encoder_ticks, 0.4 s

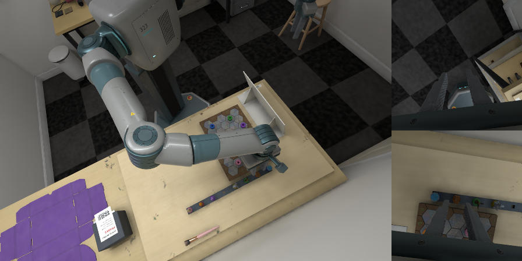R joints 94 23 -111 77 -94 70 -99, 752 -163 920, 18 -9 -98, -43 -90 0, 36. L joints 110 76 -118 103 93 -80 65, 520 537 976, 1 -1 -100, 64 -77 1, 42. Torso joints 743. Base. Camera 720 -365 1700, -34 22 -91, 77 63 -14
3120,2304,781,2920,984,2841,925,36,3302,2915,707,3215,3105,1133,2786,42,743,0,0,2048

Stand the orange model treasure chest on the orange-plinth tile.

3073,2287,775,2859,962,2804,898,36,3302,2915,708,3216,3105,1133,2785,42,743,0,0,2048
